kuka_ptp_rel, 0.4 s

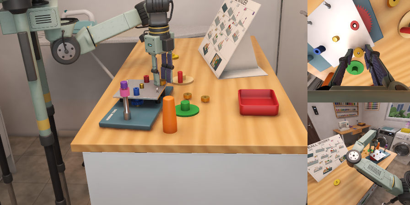R joints -4 106 73 103 71 102 137, 521 -357 78, 0 0 -100, 87 49 0, 33. Torso joints 592. Base. Camera 253 -1434 473, 20 90 -40, 97 -24 -6

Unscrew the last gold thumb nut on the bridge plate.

PTP_REL {A1 0.40, A2 -1.50, A3 -1.05, A4 0.15, A5 1.07, A6 1.28, A7 13.12}
GRIP(18.8)
